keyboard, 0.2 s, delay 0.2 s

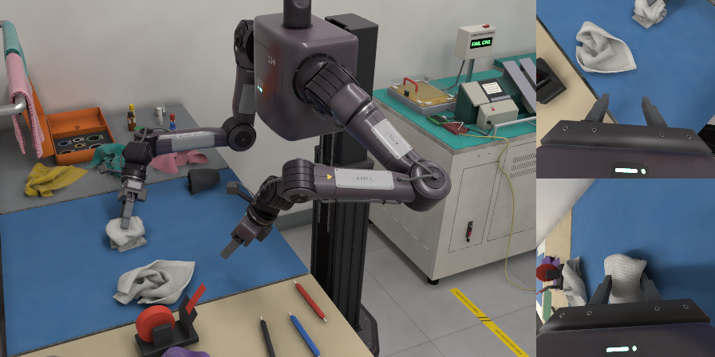R -404 931 1348, -15 70 -69, -38 61 70, 49. L -92 852 1149, -54 82 20, 35 0 94, 59. Base. Camera 1744, 0 50 86, 100 1 0

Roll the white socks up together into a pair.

R> x6
